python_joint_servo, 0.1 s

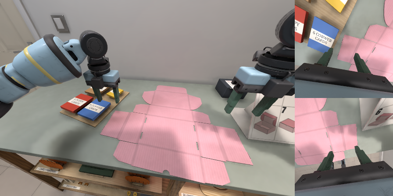R joints 143 47 -86 103 108 -105 60, 493 -241 164, 0 0 -100, -3 -100 0, 67. L joints 127 37 -75 90 93 -108 52, 560 215 110, -1 0 -100, -2 -100 0, 67. Torso joints 306. Base. Camera 231 11 380, 79 10 -60, 12 -99 0
right.servo_j([2.501, 0.827, -1.501, 1.793, 1.878, -1.825, 1.040])
right.gripper.move(0.067)
left.servo_j([2.217, 0.651, -1.302, 1.563, 1.622, -1.880, 0.907])
left.gripper.move(0.067)
torso.move(0.306)
base.move(0.000, 0.000, 0.000)

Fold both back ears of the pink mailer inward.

right.servo_j([2.452, 0.803, -1.545, 1.707, 1.809, -1.772, 0.983])
right.gripper.move(0.044)
left.servo_j([2.243, 0.576, -1.375, 1.470, 1.614, -1.817, 0.858])
left.gripper.move(0.044)
torso.move(0.303)
